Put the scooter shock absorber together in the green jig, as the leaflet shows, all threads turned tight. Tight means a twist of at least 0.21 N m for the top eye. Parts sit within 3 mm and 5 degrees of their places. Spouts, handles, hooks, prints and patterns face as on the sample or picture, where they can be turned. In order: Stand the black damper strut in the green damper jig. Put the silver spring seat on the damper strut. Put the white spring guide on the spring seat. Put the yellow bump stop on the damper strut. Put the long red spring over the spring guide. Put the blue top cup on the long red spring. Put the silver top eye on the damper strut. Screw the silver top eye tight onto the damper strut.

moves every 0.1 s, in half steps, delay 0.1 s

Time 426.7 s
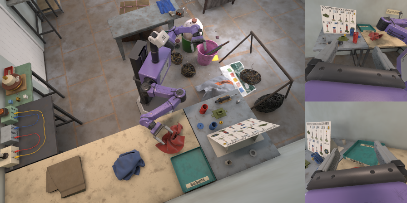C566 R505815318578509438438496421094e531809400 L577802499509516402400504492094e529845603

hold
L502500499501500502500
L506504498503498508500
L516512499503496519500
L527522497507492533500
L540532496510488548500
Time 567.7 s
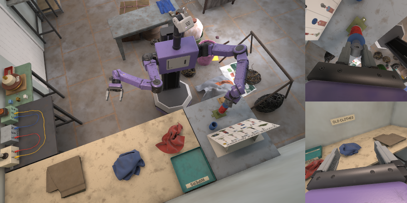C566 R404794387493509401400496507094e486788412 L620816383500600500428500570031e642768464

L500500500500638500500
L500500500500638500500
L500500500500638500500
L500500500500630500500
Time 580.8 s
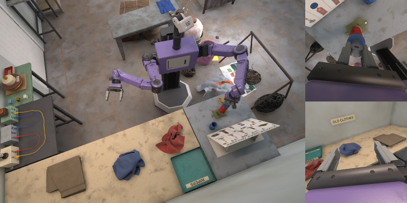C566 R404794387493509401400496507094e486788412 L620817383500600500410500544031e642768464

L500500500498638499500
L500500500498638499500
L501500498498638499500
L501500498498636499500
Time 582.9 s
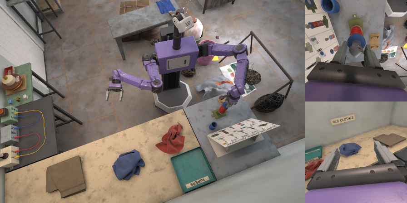C566 R404794387493509401400496507094e486788411 L620817383500600499490501600046e642767464

L500500500500362500500
L502500501500364500500
L500500503500364500500
L500500500500364500500
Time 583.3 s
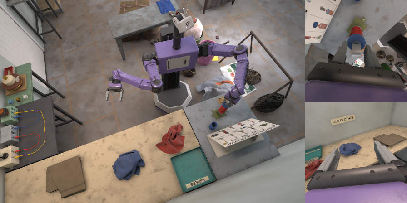C566 R404794387493509401400496507094e486788411 L620817383500600500419500559046e642768464

L500500500500362500500
L500498500499362502500
L500498500499362502500
L499500502500364500500
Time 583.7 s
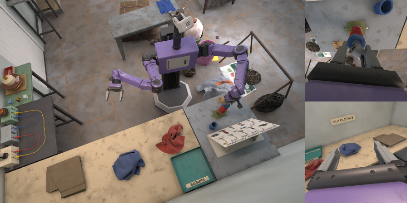C566 R404794387493509401400496507094e486788411 L620817383500600500402500480046e643769464

L499500502500364500500
L500500500500364500500
L500500500500364500500
L500500500500362500500
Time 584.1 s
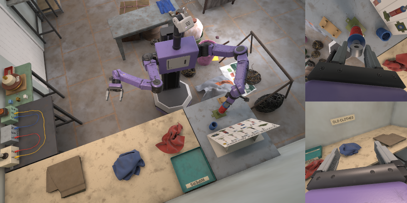C566 R404794387493509401400496507094e486788411 L620817383500600499449499414046e643770464

L500500500500362500500
L500500500500362500500e505514496
L500500500500364500500
L500500500499370502500
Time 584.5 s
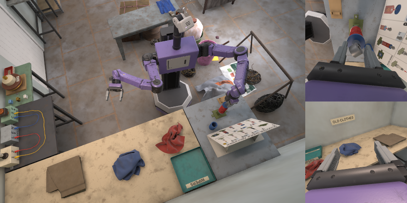C566 R404794387493509401400496507094e486788411 L620817383500600500531499405046e644772463

L500500500499398502500
L500500500500434500500
L499500502502468501500
hold
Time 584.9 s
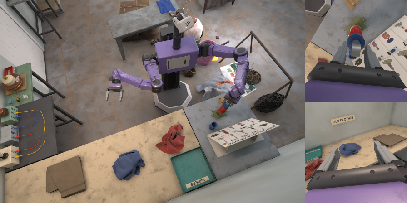C566 R404794387493509401400496507094e486788411 L620817383500600499582499443046e645774463

L500500500
L500500500500500500460
L500500500500500500460
L500500500500500500460
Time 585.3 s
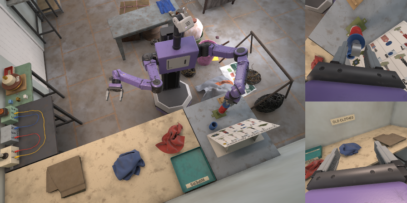C566 R404794387493509401400496507094e486788411 L620817383500600500585500448044e644774463

L500500500500500500481
hold
hold
L500500500500510500500
L500500500500548500500
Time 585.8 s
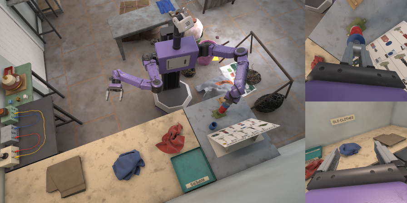C566 R404794387493509401400496507094e486788411 L620817383500600500585500448020e644774463

L500500500500594500500
L500500500500624500500
L500500500500636500500
L500500500500636500500
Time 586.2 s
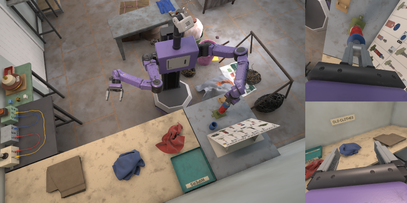C566 R404794387493509401400496507094e486788411 L620817383500600500546500411020e644773463

L500500500498638499500
L500500500498636499500
L500500500498638499500
L500500500500636500500
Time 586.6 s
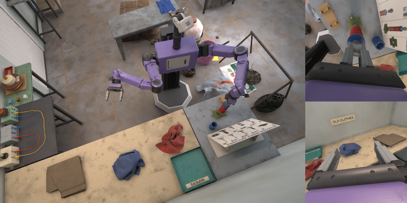C566 R404794387493509401400496507094e486788411 L620817383500600500465500406020e644771463

L500500500500638500500
L500500500498638499500
L500500500498638499500
L500500500498636499500
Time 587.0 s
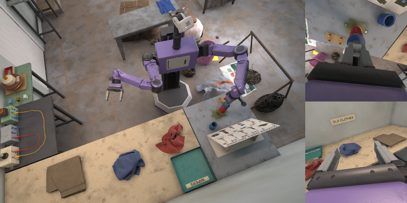C566 R404794387493509401400496507094e486788411 L620817383500600500407500464020e643770464

L501500498500636500500
L501500498500638500500
L501500498500636500500
L500500500498626499500
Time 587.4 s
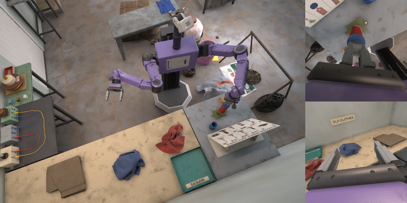C566 R404794387493509401400496507094e486788411 L620817383500600500411500545020e642768464

L500500500498612499500
L500500500498590499500
L501500498500570500500
L501500498500544500500
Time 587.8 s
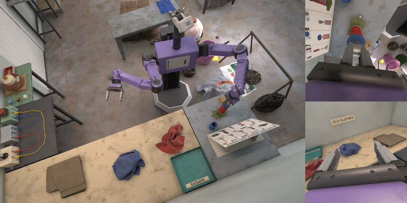C566 R404794387493509401400496507094e486788411 L620817383500600500456500590020e642767464

hold
hold
hold
L500500500500504500530
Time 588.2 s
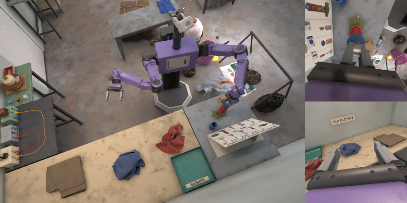C566 R404794387493509401400496507094e486788411 L620817383500600500467500594020e642767464

hold
hold
hold
L500496500
L500482500
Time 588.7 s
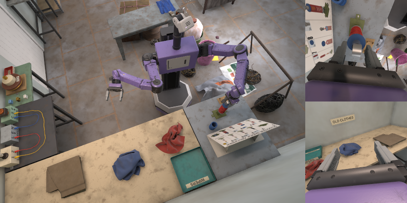C566 R404794387493509401400496507094e486788411 L620817383500600500468500595050e642767464

L500464503
L497438510
L494422525
L486422554
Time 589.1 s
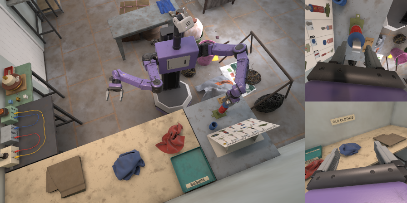C566 R404794387493509401400496507094e486788411 L620812384500600500469500595050e641765465

L480438579
L480458579500500500500
L486474561
L493486534
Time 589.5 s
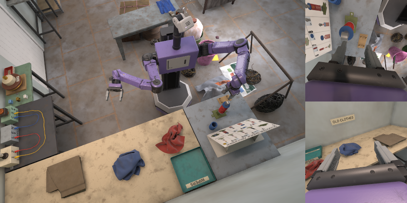C566 R404794387493509401400496507094e486788411 L617800395500600499469501595050e643761473

hold
hold
hold
hold
